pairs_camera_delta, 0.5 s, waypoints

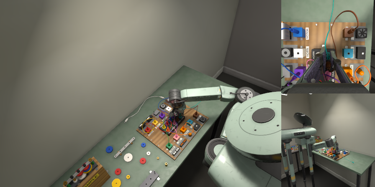R 274 133 1268, 32 47 82, 72 45 -54, 11. Base. Camera 1129, -14 -67 -73

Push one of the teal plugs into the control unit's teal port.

position x=+2 y=+9 z=+10 grip=-5 | base forward=+0 left=+0 turn_left=+0.0
